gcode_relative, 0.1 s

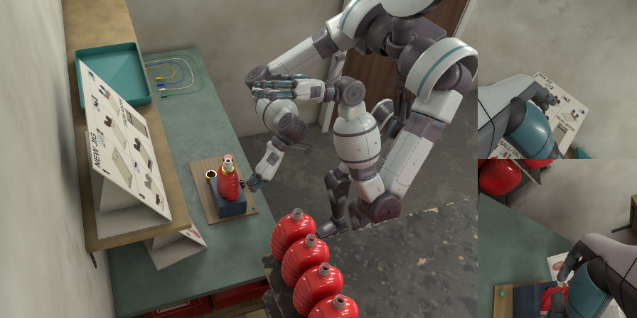R 674 48 965, 33 -35 -88, 78 62 5, 10, tips 24 36 133, 26 78 135, 9 55 93. L 633 24 1384, 61 -78 -14, -77 -54 -35, 119, tips 21 14 152, 30 -130 154, 6 -130 154. Base. Camera 1239 911 2188, -34 -59 -73, -88 48 3

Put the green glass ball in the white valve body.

T1 G91 G1 X-0.1 Y0.4 Z-16.3 A-0.8 B0.0 C1.1 S9.0
